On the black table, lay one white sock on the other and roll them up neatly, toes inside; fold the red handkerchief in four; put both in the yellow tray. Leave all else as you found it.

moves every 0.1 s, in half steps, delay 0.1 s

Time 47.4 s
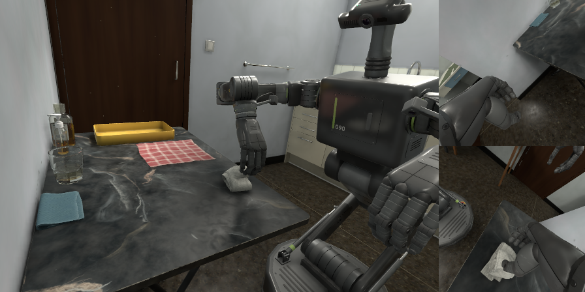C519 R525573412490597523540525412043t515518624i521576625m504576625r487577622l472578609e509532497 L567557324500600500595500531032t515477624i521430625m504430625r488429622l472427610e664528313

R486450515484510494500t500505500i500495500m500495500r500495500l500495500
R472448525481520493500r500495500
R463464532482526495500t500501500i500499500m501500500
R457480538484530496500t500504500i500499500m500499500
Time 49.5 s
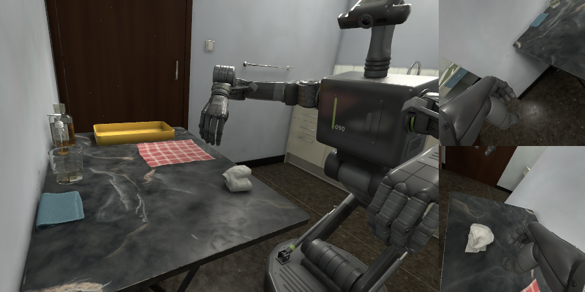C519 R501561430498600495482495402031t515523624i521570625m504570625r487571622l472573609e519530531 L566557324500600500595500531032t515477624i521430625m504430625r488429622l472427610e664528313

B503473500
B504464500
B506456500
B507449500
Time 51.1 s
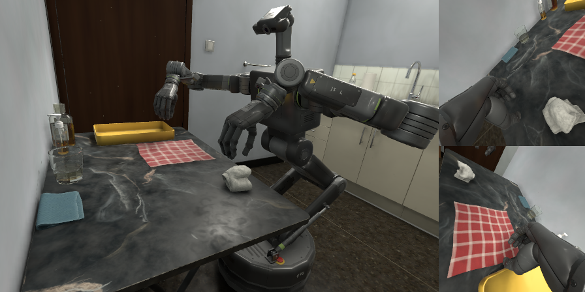C519 R446561505498600495482495402031t515523624i521570625m504570625r487571622l472573609e465530605 L511557398500600500595500531032t515477624i521430625m504430625r488429622l472427610e609528386

B505460500
B504468500
B503477500
B501487500
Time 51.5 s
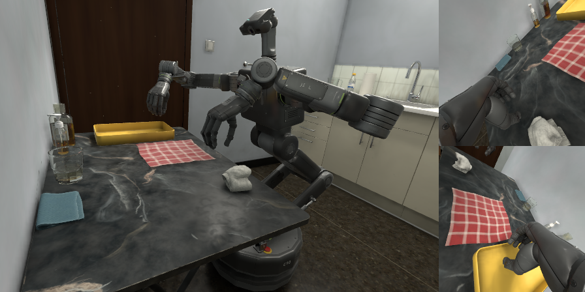C519 R435561519498600495482495402031t515523624i521570625m504570625r487571622l472573609e454530619 L500557412500600500595500531032t515477624i521430625m504430625r488429622l472427610e599528401

hold
hold
hold
hold
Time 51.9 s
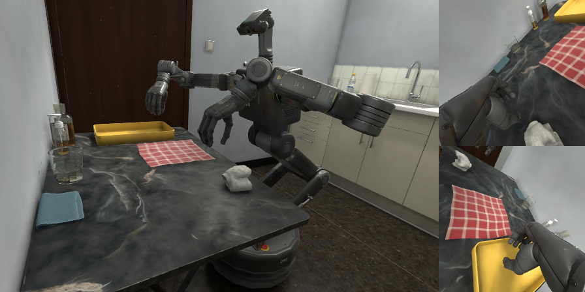C519 R433561521498600495482495402031t515523624i521570625m504570625r487571622l472573609e452530622 L499557415500600500595500531032t515477624i521430625m504430625r488429622l472427610e597528404

hold
hold
hold
hold
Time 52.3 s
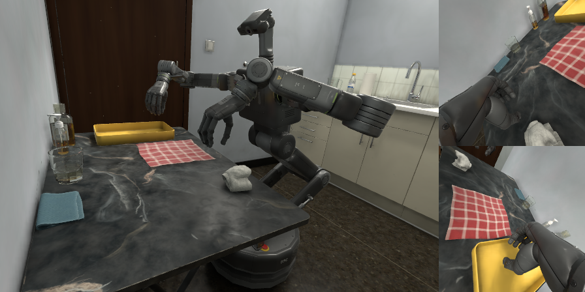C519 R433561521498600495482495402031t515523624i521570625m504570625r487571622l472573609e453530622 L499557415500600500595500531032t515477624i521430625m504430625r488429622l472427610e597528403

R510508485502514499500 L483510526
R518518470502528499500 L461524553500498500500
R525526457502536499500 L448534571
R523526458502538499500 L448532571500496500500
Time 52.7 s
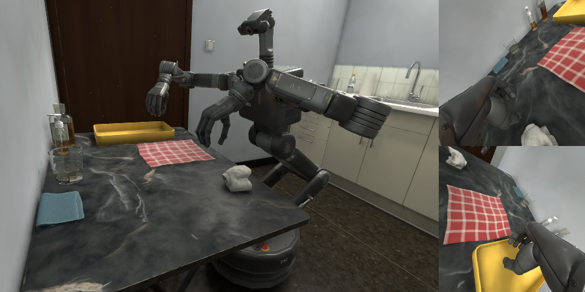C519 R435562519498600496474496403031t515523624i521570625m504570625r487571622l472573609e451531620 L496559419500600500595500531032t515477624i521430625m504430625r488429622l472427610e592529403

R526524459502538499500 L450530571
R526524459502538499500 L450530573500496500500
R526524459501538498500 L450532571
R523526458501538498500 L450532571500498500500e412522511
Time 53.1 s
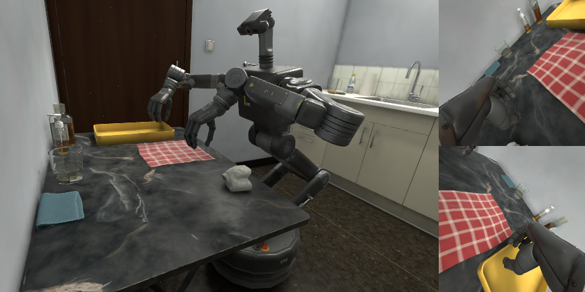C519 R439568511498600498451497413031t515523624i521570625m504570625r487571622l472573609e447533611 L485566432500600500594500533032t515477624i521430625m504430625r488429622l472427610e576535402

R523524458501538498500 L450532571500498500500
R525524457500538500500 L448530571
R526524459500538500500e488512422 L449530569500496500500
R524522462500536500500 L453530566
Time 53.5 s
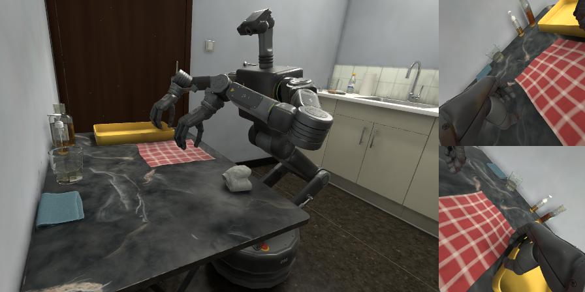C519 R443573502499600499431499428031t515523624i521570625m504570625r487571622l472573609e443536597 L475572446500600500594500535032t515477624i521430625m504430625r488429622l472427610e559540405

R515512475502524499500 L469518544
hold
R502498499500502500500 L499498504
hold
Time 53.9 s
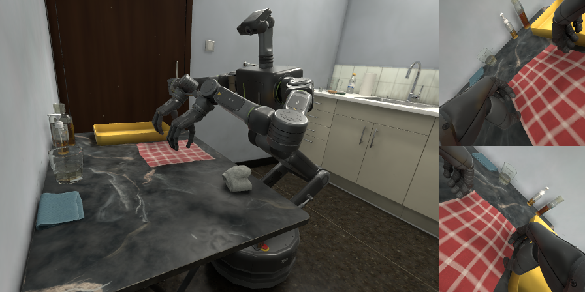C519 R446576497500600500419500441031t515523624i521570625m504570625r487571622l472573609e442538587 L469576455501600500593499536032t515477624i521430625m504430625r488429622l472427610e548543409

hold
R501520502 L502520501
R500540500500498500500 L504540501
R501552502 L505550503500498500500
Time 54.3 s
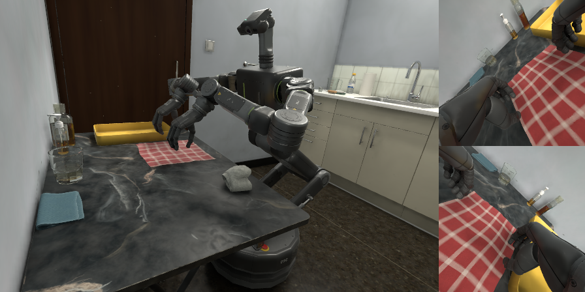C519 R446577497499600500419499441031t515523624i521570625m504570625r487571622l472573609e442538587 L469577455500600500593500536032t515477624i521430625m504430625r488429622l472427610e548544409

R500544500500498500500 L503544503
R502540501 L501538504
R502532501 L502532501
R502520501 L502518499
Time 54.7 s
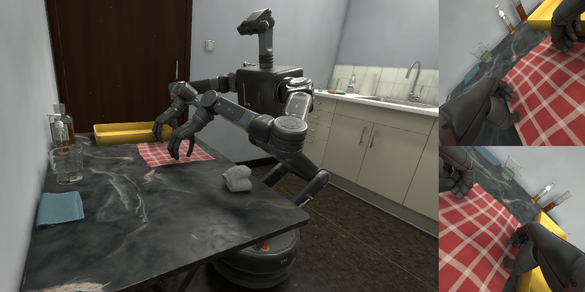C519 R446586497500600500420500440031t515523624i521570625m504570625r487571622l472573609e443543588 L469587455500600500593499537032t515477624i521430625m504430625r488429622l472427610e550549410

L502508499
hold
Rt500502500i500498500m500498500r500497500l500497500 Lt500497500i500502500m500502500r500503500l500502500
Rt500505500i500496500m500495500r500495500l500495500 Lt500495500i500504500m500504500r500506500l500505500
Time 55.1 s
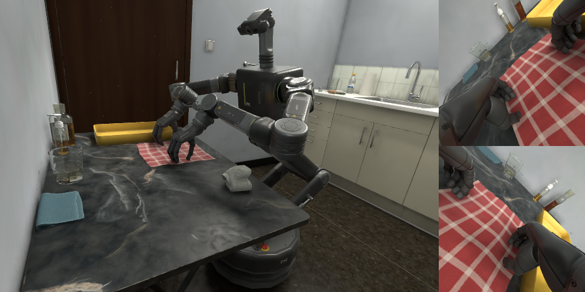C519 R446589497500600500420500440031t515523624i521570625m504570625r487571622l472573609e444545588 L469589455500600500593500537032t515477624i521430625m504430625r488429622l472427610e550550410

Rr500495500l500495500
Ri500496500m500495500r500495500l500495500 Lt500496500i500504500m500504500r500506500l501506500
Rt500504500i500496500m500495500r500495500l501495500 Lt500496500i500504500m500504500r500506500l501506500
Rt500504500i500496500m500495500r500495500l501494500 Li500504500m500504500r500506500l500506500
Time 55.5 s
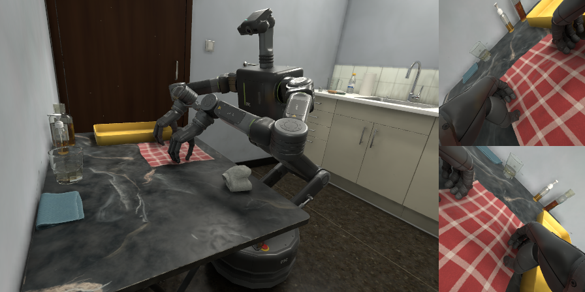C519 R446589497500600500420500440024t515527624i521566625m504565625r487566622l472568609e444545588 L469589455500600500593500537024t515473624i521434625m504434625r488435622l472432610e550550410

Rt500504500i500496500m500495500r500495500l500495500 Lt500496500i500504500m500504500r500506500l500506500
Rt500504500i500496500m500495500r500495500l500495500 Lt500496500i500504500m500504500r500506500l500506500
Rt500504500i500495500m500495500r500495500l500495500 Lt500496500i500504500m500504500r500506500l500506500
Rt500505500i500495500m500495500r500495500l500495500 Lt500496500i500504500m500504500r500506500l500506500
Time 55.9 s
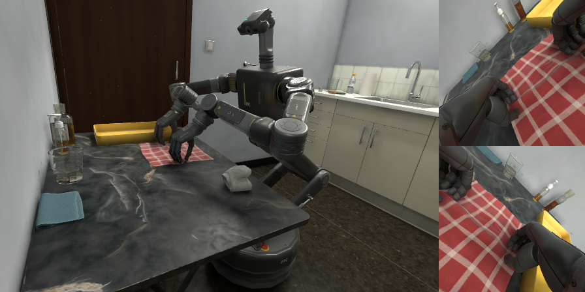C519 R446589497500600500420500440016t515530624i521562625m504560625r487560622l472561609e444545588 L469589455500600500593500537016t515469624i521438625m504439625r487443622l472440610e550550410

Rt500505500i500495500m500495500r500495500l500495500 Lt500496500i500504500m500504500r500506500l500506500
Rt500505500i500495500m500495500r500495500l500495500 Lt500495500i500504500m500504500r500506500l500506499
Rt500505500i500495500m500495500r500495500l500495500 Lt500495500i500505500m500504500r500505499l500506499
Rt500506500i500495500m500494500r500494500l500494500 Lt500495500i500505500m500504500
